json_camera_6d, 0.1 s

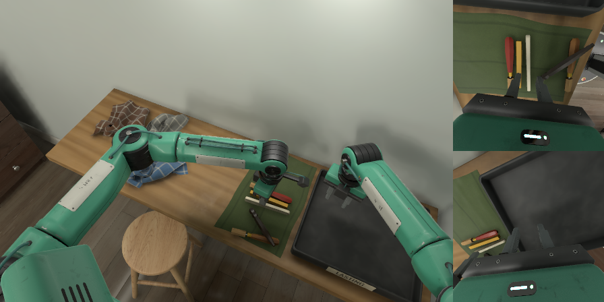R 327 143 919, 0 60 80, 81 47 -35, 40. L 123 141 964, 0 59 80, -52 69 -51, 33. Base. Camera 927, 0 -60 -80
{"right": {"position": [0.327, 0.143, 0.919], "rotation": [0.584, -0.651, 0.484, 0.811, 0.469, -0.349], "gripper": 0.040}, "left": {"position": [0.123, 0.141, 0.964], "rotation": [0.853, 0.419, -0.312, -0.522, 0.687, -0.506], "gripper": 0.033}, "base": [0.000, 0.000, 0.000]}

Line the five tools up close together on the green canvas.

{"right": {"position": [0.327, 0.143, 0.919], "rotation": [0.584, -0.651, 0.484, 0.811, 0.469, -0.349], "gripper": 0.040}, "left": {"position": [0.119, 0.150, 0.957], "rotation": [0.777, 0.506, -0.376, -0.630, 0.625, -0.462], "gripper": 0.034}, "base": [0.000, 0.000, 0.000]}
